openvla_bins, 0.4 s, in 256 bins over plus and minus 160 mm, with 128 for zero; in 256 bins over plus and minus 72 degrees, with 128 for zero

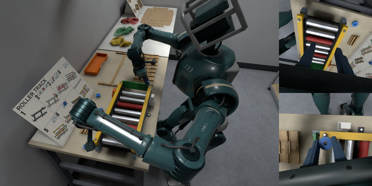R 45 -68 1056, 35 65 67, 5 70 -71, 28. L -140 141 684, 8 43 90, -98 -14 16, 45. Base. Camera 843, 0 -71 -70

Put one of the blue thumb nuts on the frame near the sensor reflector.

128 130 130 128 127 128 40 128 128 128 128 128 128 104 128 128 128
